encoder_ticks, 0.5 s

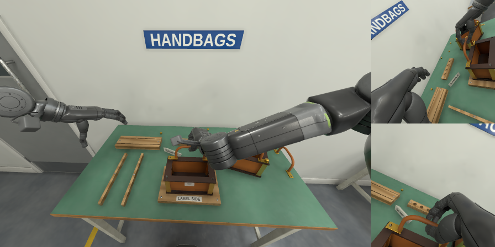R joints 117 24 -117 127 41 -68 127, 443 0 1023, 24 27 -93, 97 -3 24, 6, tips 15 35 124, 24 56 125, 6 57 125, -10 42 56, -22 42 51. L joints 123 84 -106 114 112 -57 -17, 418 310 1102, 12 -13 -98, -70 70 -17, 96, tips 16 25 115, 21 -120 115, 4 -120 117, -13 -121 113, -28 -116 93. Torso joints 304. Base. Camera 95 6 1408, 79 4 -61, 4 -100 0
3383,2319,713,3494,2519,1278,3491,6,15,35,124,24,56,125,6,57,125,-10,42,56,-22,42,51,3452,3004,843,3341,3325,1394,1853,96,16,25,115,21,-120,115,4,-120,117,-13,-121,113,-28,-116,93,304,0,0,2048

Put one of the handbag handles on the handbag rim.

3374,2317,710,3493,2509,1276,3495,11,15,32,124,24,59,125,6,59,125,-10,41,56,-21,42,51,3452,3004,843,3341,3325,1394,1853,96,15,26,114,21,-120,115,4,-121,117,-13,-120,113,-28,-117,93,304,0,0,2048
